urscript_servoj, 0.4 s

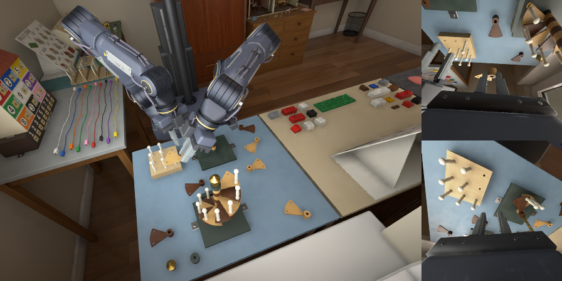R joints -10 13 15 109 -24 60 8, 409 -116 864, 15 9 -99, -47 88 1, 26. L joints -10 50 37 61 -14 67 -54, 535 -121 921, -3 -60 -80, 100 -5 0, 18. Torso joints 328. Base. Camera 919 -126 1363, -67 16 -72, 32 94 -9
servoj([-0.1738, 0.2232, 0.2632, 1.8938, -0.4197, 1.0402, 0.1319]) # right
rq_move(196) # right
servoj([-0.1758, 0.8807, 0.6483, 1.0646, -0.2461, 1.1686, -0.9463]) # left
rq_move(214) # left
set_torso([0.328])
set_base([0.000, 0.000, 0.0000])

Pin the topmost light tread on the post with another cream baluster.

servoj([-0.1028, 0.2342, 0.1915, 1.8849, -0.4460, 0.9889, 0.1496]) # right
servoj([-0.0976, 0.6718, 0.6788, 1.1337, -0.1792, 1.2678, -0.8986]) # left
rq_move(255) # left
